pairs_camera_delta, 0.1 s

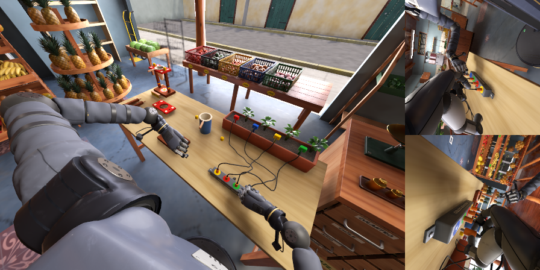R 205 240 607, 15 -33 93, -99 -12 12, 3, tips 18 34 106, 18 58 108, 7 45 63, -10 43 56, -22 42 51. L -87 74 648, 51 45 73, -47 -56 68, 38, tips 15 -10 114, 15 -84 115, 7 -44 74, -10 -40 66, -21 -39 59. Base. Camera 1477, 0 -69 -73

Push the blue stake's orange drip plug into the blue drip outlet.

R: position x=+0 y=+2 z=+2 rotation rx=+0.2 ry=+0.2 rz=-0.2 grip=-3 thumb thumb_x=+0 thumb_y=+3 thumb_z=-2 index index_x=+1 index_y=-6 index_z=-3 middle middle_x=+0 middle_y=+0 middle_z=+0 ring ring_x=+0 ring_y=+0 ring_z=+0 little little_x=+1 little_y=+0 little_z=+0 | L: position x=+0 y=+0 z=+0 grip=-1 thumb thumb_x=+0 thumb_y=+0 thumb_z=+0 index index_x=+0 index_y=+0 index_z=+0 middle middle_x=+0 middle_y=+0 middle_z=+0 little little_x=+0 little_y=+0 little_z=+0 | base forward=+0 left=+0 turn_left=+0.0
